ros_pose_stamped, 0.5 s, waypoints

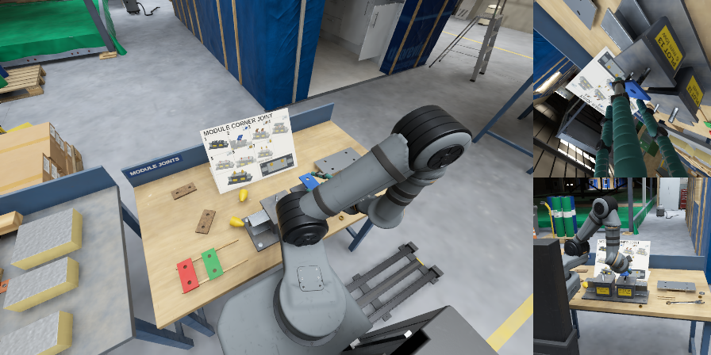R 378 -278 999, 84 -1 -54, -54 0 -84, 60. Base. Camera 9 132 1632, 58 -31 -76, -47 -88 0
pose: {position: {x: 0.3784, y: -0.2779, z: 0.9990}, orientation: {x: -0.618, y: 0.621, z: -0.342, w: 0.339}}
gripper: {position: 0.0597}
base: {forward: 0.0000, left: 0.0000, turn_left: 0.000}

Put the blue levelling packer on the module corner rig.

pose: {position: {x: 0.3782, y: -0.2790, z: 0.9873}, orientation: {x: -0.618, y: 0.622, z: -0.343, w: 0.338}}
gripper: {position: 0.0471}
